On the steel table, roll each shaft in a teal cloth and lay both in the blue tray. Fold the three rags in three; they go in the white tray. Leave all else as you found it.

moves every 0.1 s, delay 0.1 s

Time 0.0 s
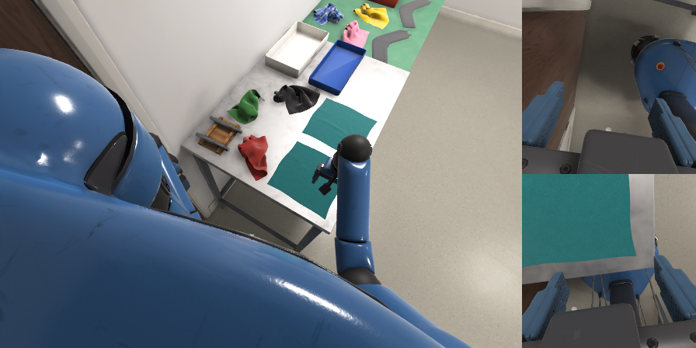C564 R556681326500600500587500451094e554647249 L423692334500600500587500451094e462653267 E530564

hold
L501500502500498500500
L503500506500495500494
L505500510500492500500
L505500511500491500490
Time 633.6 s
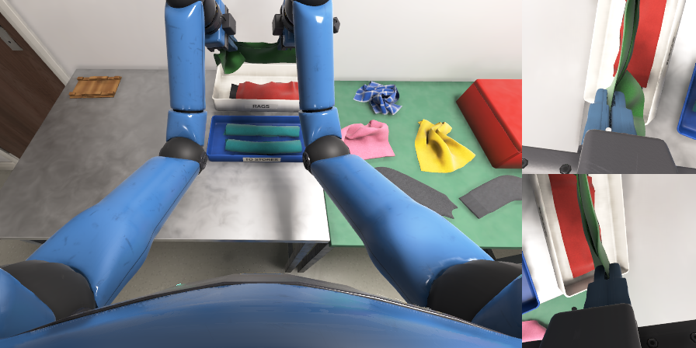C560 R514599410486581557495442581003e535609322 L479600409527579555498558418006e456610322 E500560

hold
hold
hold
hold
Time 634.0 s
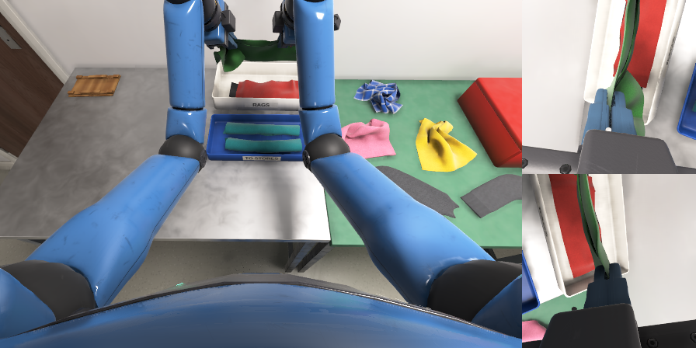C561 R514598410486581557495442581003e535608322 L479598409527579555498558418006e456609322 E500560

hold
hold
hold
hold
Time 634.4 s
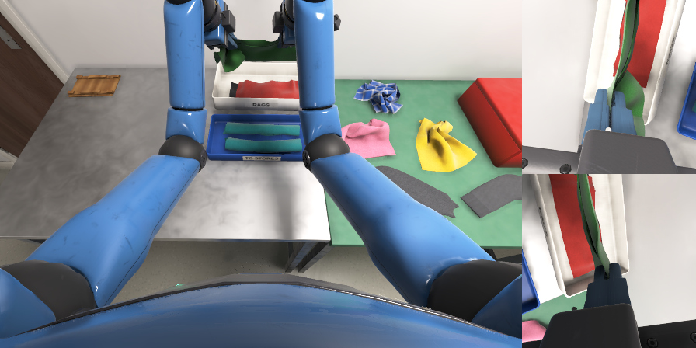C560 R514598410486581557495442581003e535608322 L479598409527579555498558418006e456609322 E500560

hold
hold
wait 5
R500504507 L500504507
R501509515501501500500 L501509515501501500500
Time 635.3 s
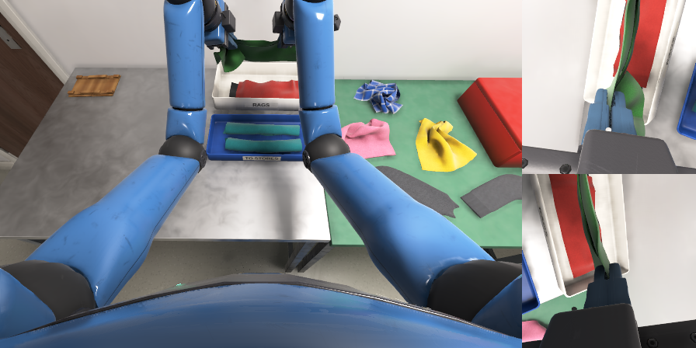C560 R514598410486581557495442581003e535608322 L479598409527579555498558418006e456609322 E500560

R501513521 L501513521
R501515524501501500500 L501515525501501500500
R501516525 L501516527502501500500
R501517525502501500500 L501517527
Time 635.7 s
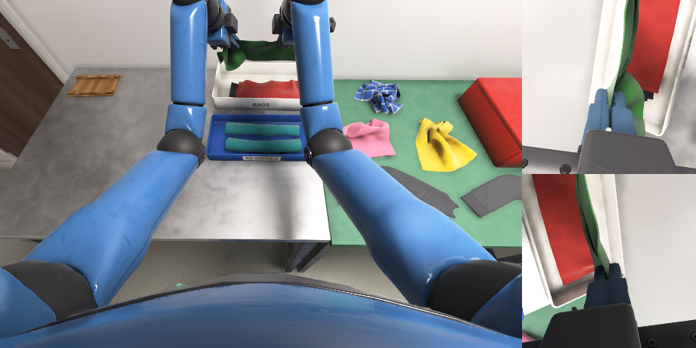C561 R514604420487580558496441581003e536606323 L480604420528578555497558419006e456607323 E500560

R501518525502501501500 L501518525
R501518524502501501500 L501518524502501500500
R502519521 L501519522
R502521519501501500500 L501522520
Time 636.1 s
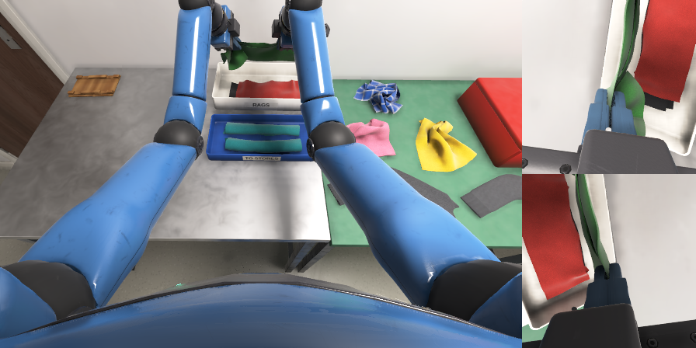C560 R514613431487579560498439579003e537602326 L480613431529577557496560420006e455602326 E500560

R502524518 L502524519502500500500
R502527517502500500500 L502526518
R502527516 L503526516501501500500
R502525514 L503525514501501500500
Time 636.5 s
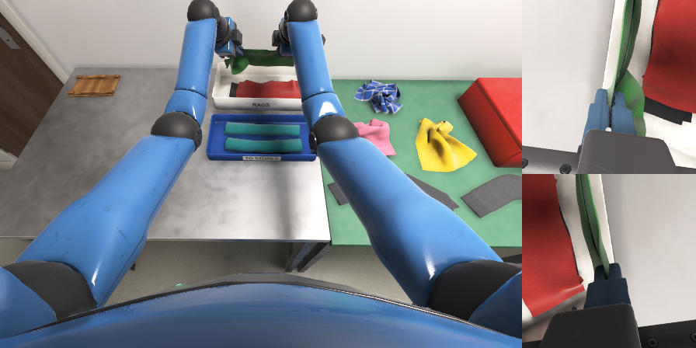C560 R515623438487578561498438579003e538599327 L480623439529577558496561421006e455598328 E500560

R502521509 L502522509
R502517504 L502517504
R502513500500501500500 L503513500
R503511497499501500500 L504511497499500500500
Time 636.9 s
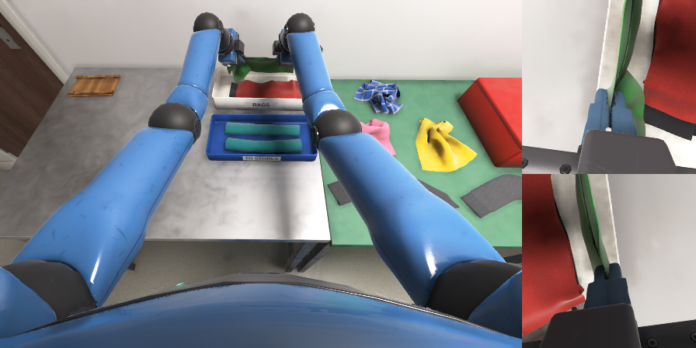C561 R516633443487578562498438578003e538596328 L481633443529576558495562421006e455593330 E500560

R503510495 L504510495
R503509494498500500500 L504508495498500500500
R503508495 L503507495
R502505496499500500500 L502505496499500500500
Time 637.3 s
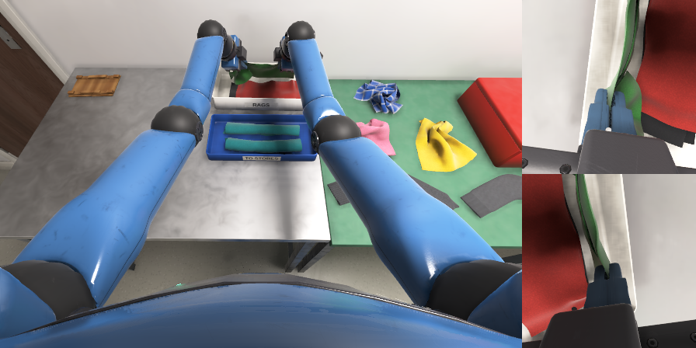C560 R517637441487579560499439579003e539599327 L483637442529577556495560420006e456595329 E500560

L501503497
R501500499 L500500499
hold
hold
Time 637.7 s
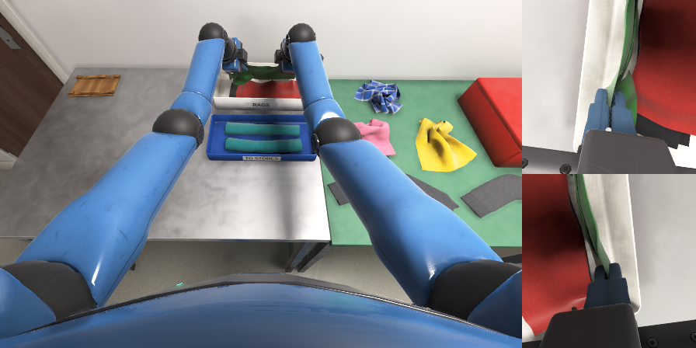C560 R518639440487579560499440580003e539601327 L483639441529578556495559420006e457596329 E500560

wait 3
L500499499
hold
L500499499
hold
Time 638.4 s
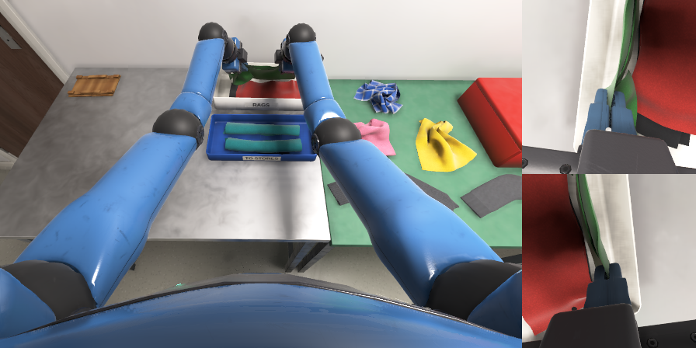C560 R518639440487579560499440580003e539601327 L483639441529578556495559420006e456597328 E500560

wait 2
R500500499
R501501497499500500500 L501501497
R503503494 L503503493499500500500
R505504491 L505505491
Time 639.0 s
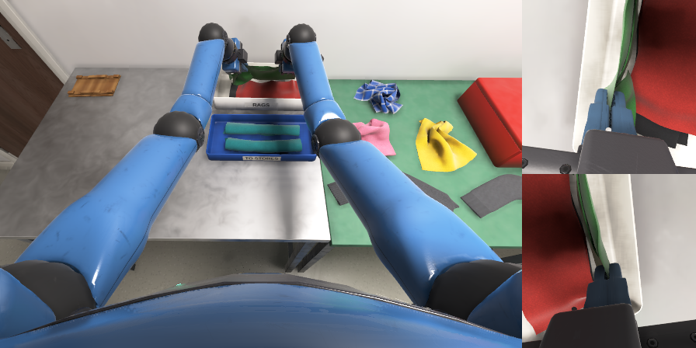C560 R518639440487580559499440580003e540601327 L484639440529578556495559420006e457598328 E500560

R505505490499500500500 L505505490499500500500
R505505490 L505505490
R505506490499500500500 L505506490499500500500
R504507490 L505507490
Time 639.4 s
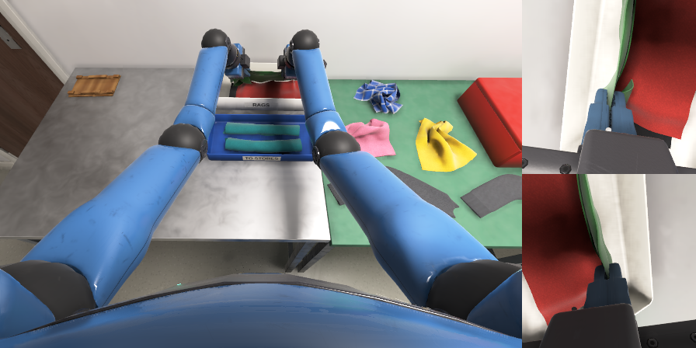C560 R520641436487580558499441581003e541607324 L486641436529578555496558419006e457604325 E500560

R504508491498500500500 L504508491498500500500
R504508491 L504509491
R503509492498500500500 L504508492498500500500
R503508493498500500500 L503508493
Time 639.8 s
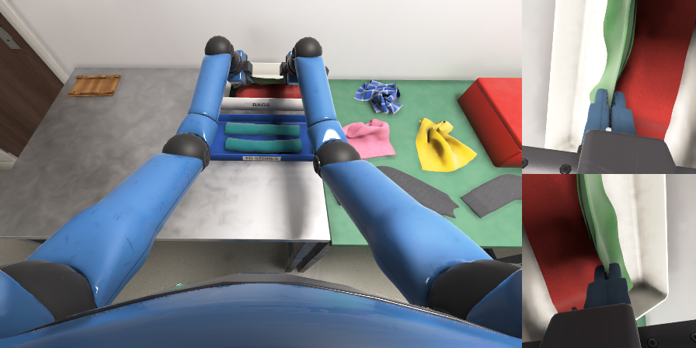C560 R522646431487582557499443582003e542612321 L488645431529580553496556417006e458608322 E500560

R503506494 L502506495499500500500
R501504497499500500500 L502503496
R500501499 L501501498
hold
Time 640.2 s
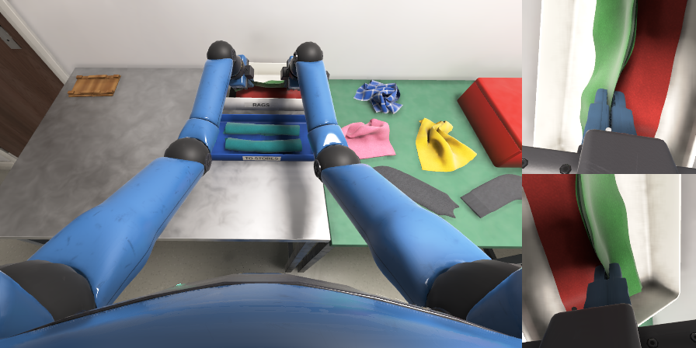C560 R523648429487583555499444583003e543614319 L489648430529581552496555417006e459611321 E500560

hold
hold
hold
hold
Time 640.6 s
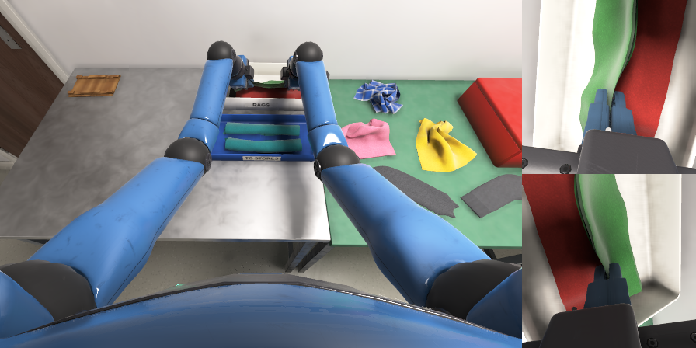C560 R523648429487583555499444583003e543614319 L489648430529581552496555417006e459611321 E500560

hold
R501501498 L500502498
R501504495 L501504495499500500500
R501507493499500500500 L501506493
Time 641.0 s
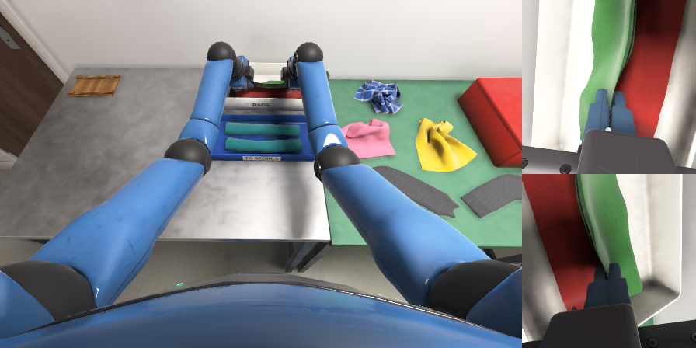C560 R523648429487583555499444583003e543615319 L489649429529581551496555416006e459611321 E500560

R501508493 L502506493499500500500
R501506494499500500500 L502506494
R501505495 L501506495
R501503497
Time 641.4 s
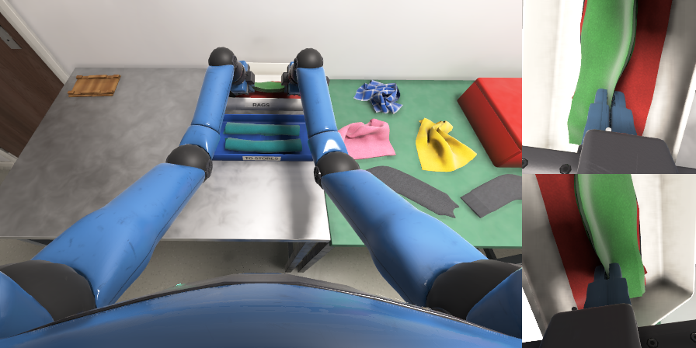C560 R524651426487583554499445584003e543618317 L489651426529581550496554416006e459614319 E500560

hold
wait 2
R500499500500500500515 L500500499500500500514
L500500499500500500512
hold
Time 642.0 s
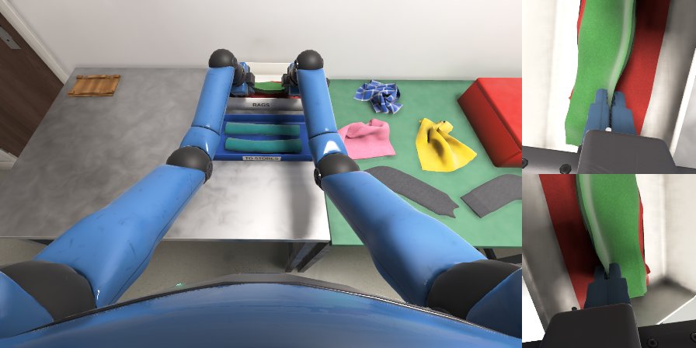C560 R524652426487583554499446584003e543619316 L490652426529581550496554416006e459615318 E500560

L500499500
hold
hold
R500500499
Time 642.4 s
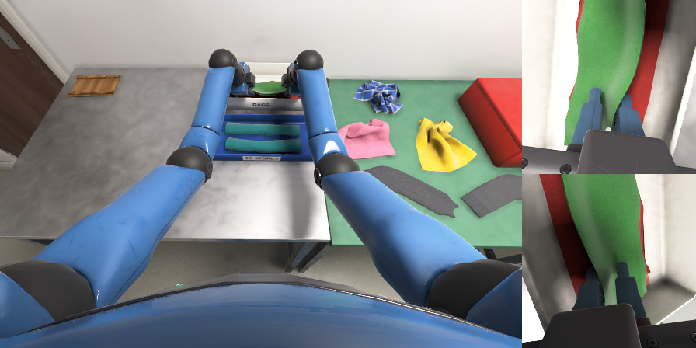C560 R524652426487583554499446584018e543619316 L490652426529581550496554416018e459615318 E500560

hold
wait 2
R500499499 L500499498499500500500
R501498497499500500500 L500498497
R501497495498500500500 L499497496499500500500
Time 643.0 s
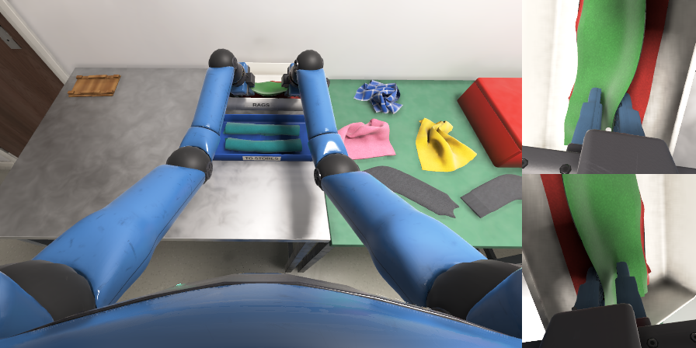C560 R524652425487583554499446584018e543619316 L489652426529582550496553415018e459615318 E500560

R501496493498500500500 L499496493498500500500
R501494492498500500500 L499494492498500500500
R502493492 L499493492
R502491492499500500500 L498491492499500500500
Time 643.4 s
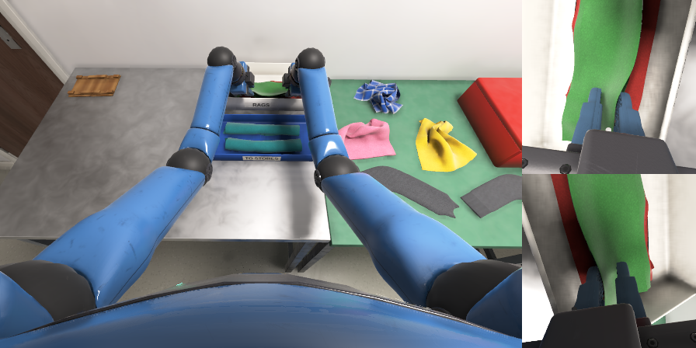C560 R524650423487585551499448585018e543620316 L489650423529583548496551414018e459616317 E500560

R502489491 L497488491
R502486491 L496485491
R502483491 L495484492
R503479491500500500504 L494480492500501500504
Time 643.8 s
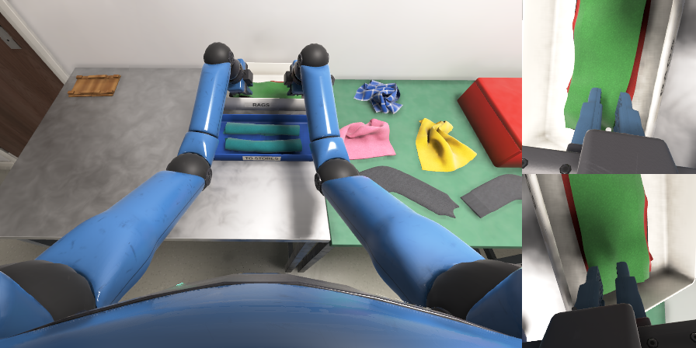C560 R525646419487585551499449586018e544621314 L488645419529583547496550414018e458618316 E500560

R504476491 L493476491
R504473491501500500500 L492473491501500500500
R504470490 L491470491
R504469490501500500508 L490469491501500500512
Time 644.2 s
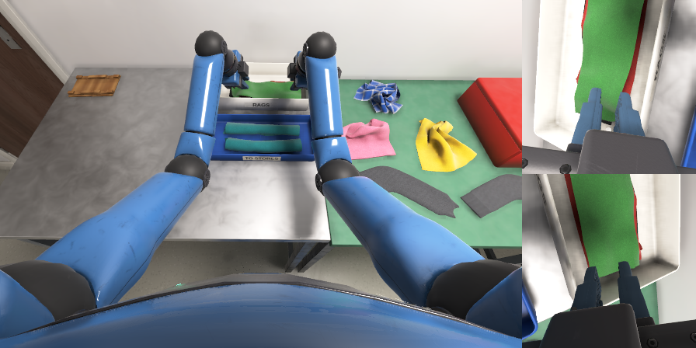C560 R527635415487585552499448585022e544622314 L485635415529583548495551414018e457619315 E500560

R504469491501500500500 L491469491501500500500
R504473492501500500500 L492473492501500500500
R503478494501500500500 L493477494501500500500
R502485496 L495485496
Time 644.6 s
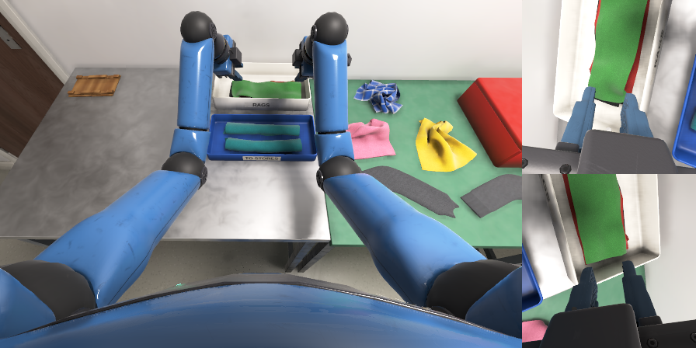C560 R529622411487584553499446584030e545620316 L481622412529582550495553415030e455618317 E500560

R501493498 L498494498
hold
hold
hold
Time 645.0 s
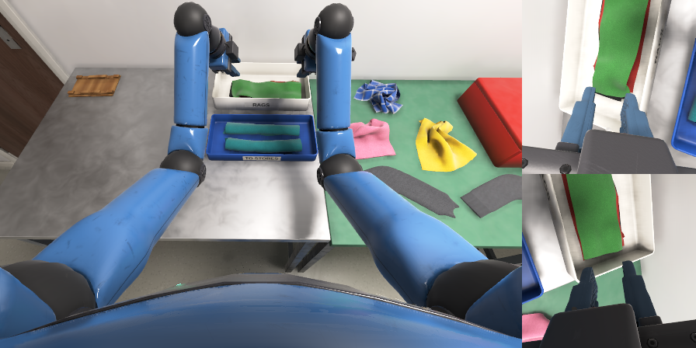C560 R530618410487584554499446584030e545619317 L479618410529582550496553415030e455617317 E500560

L500499500
R503497497501500500519 L496497497501500500519
R508494493502500500500 L490494493502500500500
R514490488502500500533 L484491488502500500532
R518488485503500500500 L480488485503500500500
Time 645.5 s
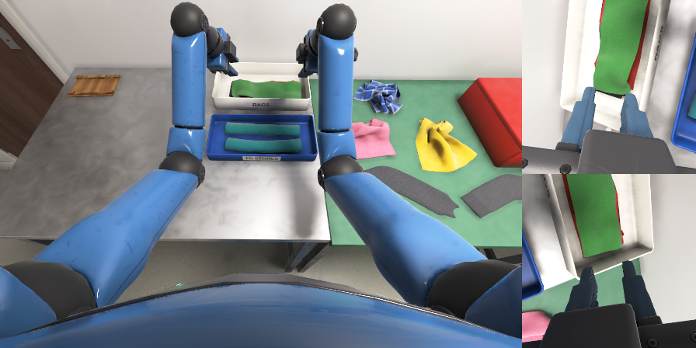C561 R531617409487583554499445584030e546620316 L478617410529581551495554416030e454618316 E500560

R520487483503500500528 L476486483503500500540
R521485482503500500500 L475485482503500500536
R522485481504500500511 L474485482504500500533
R522486481504500500500 L474485482504500500500
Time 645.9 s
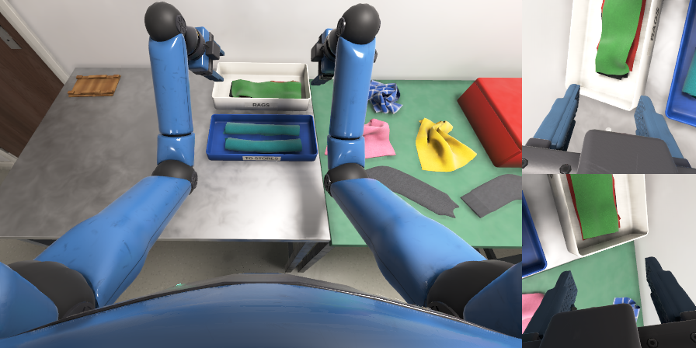C560 R539612402487580558499441581076e550623313 L469611403529579554496558419062e448622314 E500560

R521486482503500500507 L474486482503500500511
R519486484503500499500 L476486483503500500500
R517488486502500499500 L480489486502500500500
R514491488502500500500 L484491489502501500500
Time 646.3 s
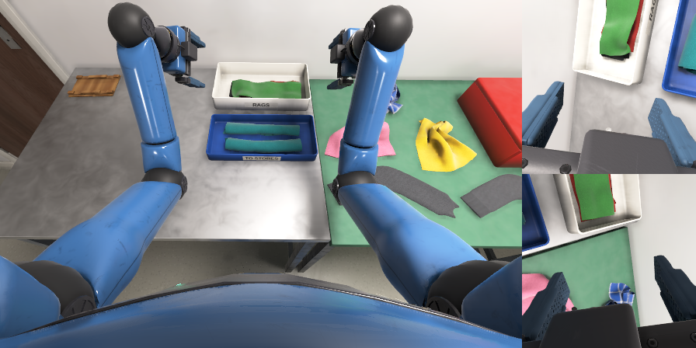C560 R548605394487577563499437577094e556626311 L457605395529575559496563422094e442624312 E500560

R509494493 L489494493
R504497497 L495497497
hold
hold
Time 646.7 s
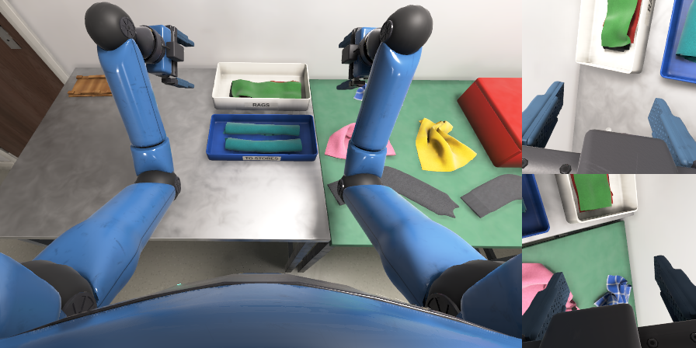C560 R554602390488575565499435576094e558626311 L451601390529574561495565424094e439625311 E500560

hold
hold
hold
hold
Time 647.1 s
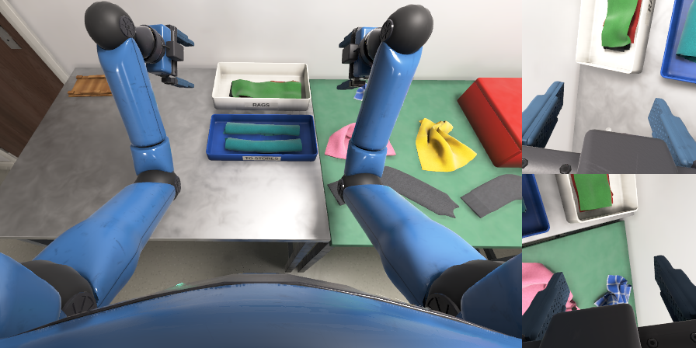C560 R554602390488575565499435576094e558626311 L451601390529574561495564424094e439625311 E500560

hold
hold
hold
hold
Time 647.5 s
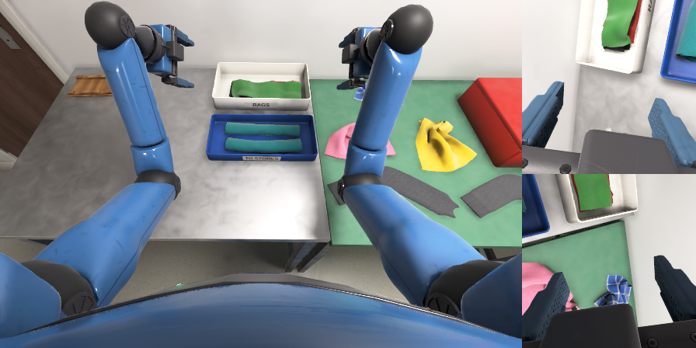C560 R554602390488575565499435576094e558626311 L451601391529574561495564424094e439625311 E500560

done
